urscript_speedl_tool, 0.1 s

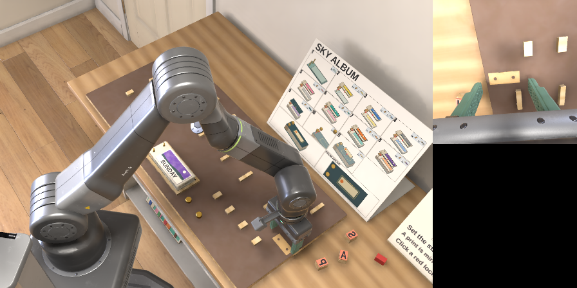R 168 1148 575, 0 100 1, -56 0 83, 72. Base. Camera 1208, 0 80 60, 100 0 0

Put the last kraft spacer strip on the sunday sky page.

speedl(in_tool([0.004, 0.001, 0.036, 0.00, 0.00, 0.00]), a=5)
rq_move(88)
set_base([0.000, 0.000, 0.00])
